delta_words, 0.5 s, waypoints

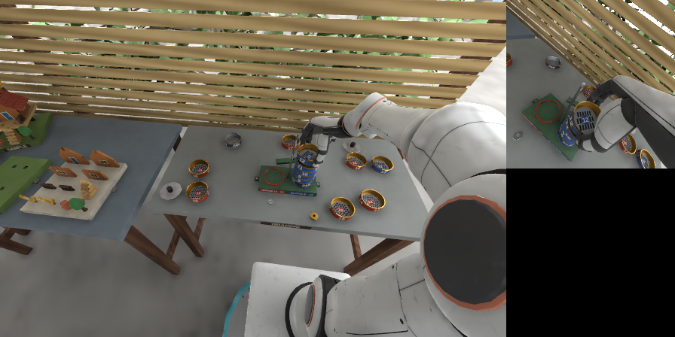R 214 532 514, -11 99 -1, -13 -1 99, 83, tips 21 14 177, 34 119 178, 9 118 178, -14 60 80, -31 59 73. Base. Camera 736, 0 77 63, 100 0 0

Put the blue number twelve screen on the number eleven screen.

R right 1 down 9 away 1 close 14t501529497i499486499m500486498r500500500l501500500 B500500500
